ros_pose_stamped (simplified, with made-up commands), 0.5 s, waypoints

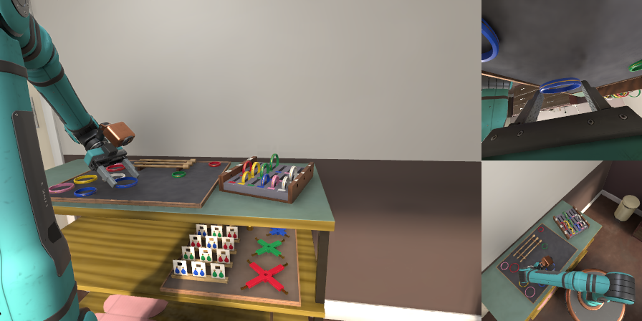R 481 -37 51, -44 -60 -67, 81 -59 0, 73. Camera -340 -292 314, 95 -13 -27, -14 -99 -3
pose: {position: {x: 0.4806, y: -0.0368, z: 0.0506}, orientation: {x: 0.813, y: 0.415, z: -0.364, w: 0.185}}
gripper: {position: 0.0733}

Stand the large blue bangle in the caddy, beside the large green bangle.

pose: {position: {x: 0.5008, y: -0.2410, z: 0.0986}, orientation: {x: 0.872, y: 0.446, z: -0.182, w: 0.091}}
gripper: {position: 0.0709}
